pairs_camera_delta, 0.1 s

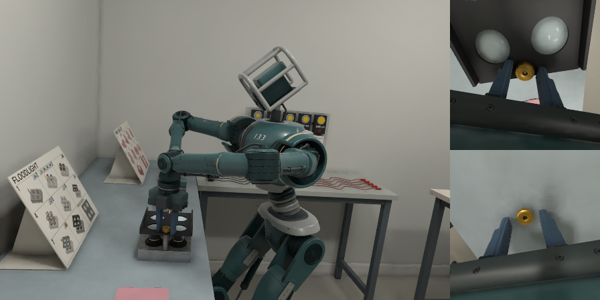R -222 234 1494, -9 98 19, -99 -6 -12, 42. L -179 239 1103, -9 97 21, 94 15 -30, 36. Base. Camera 574, 9 -98 -20

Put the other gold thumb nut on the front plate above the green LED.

R: position x=-2 y=+14 z=+2 rotation rx=-0.2 ry=+0.0 rz=+0.1 | base forward=+0 left=+0 turn_left=+0.0
